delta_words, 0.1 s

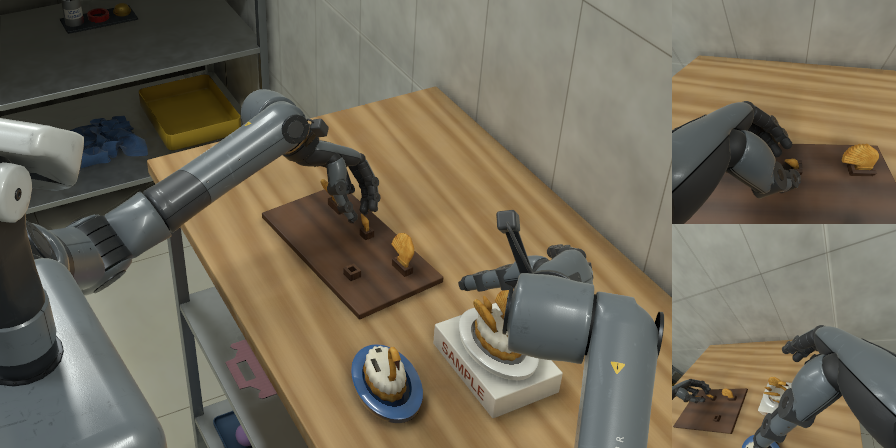R 200 718 829, -41 59 70, 90 11 43, 96, tips 17 -13 122, 29 106 124, 6 107 125, -18 107 121. L 38 970 1280, 34 83 -45, -62 -17 -77, 29, tips 17 -24 124, 26 -70 125, 6 -69 125, -13 -40 67. Base. Camera 1029, 0 62 79, 100 0 0

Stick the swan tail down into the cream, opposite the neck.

R right 0 L right 3 down 12 near 5 tipaway 0 close 8t500495500i500504500m500505500r500500500 B500500500
